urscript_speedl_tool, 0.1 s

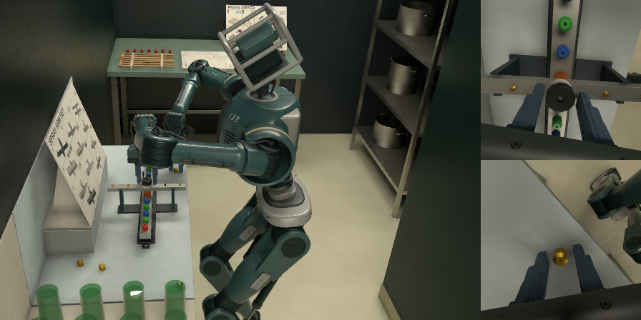R -184 1028 1684, 0 100 0, 92 0 -38, 31. L -252 923 1430, 0 100 0, 100 0 -3, 41. Base. Camera 1043, 3 50 87, 100 -6 0

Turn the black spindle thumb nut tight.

speedl(in_tool([0.000, 0.000, 0.000, 0.00, 0.00, 0.00]), a=5) # right
rq_move(182) # right
speedl(in_tool([0.000, 0.000, 0.000, 0.01, 0.00, 1.96]), a=5) # left
rq_move(193) # left
set_base([0.000, 0.000, 0.00])
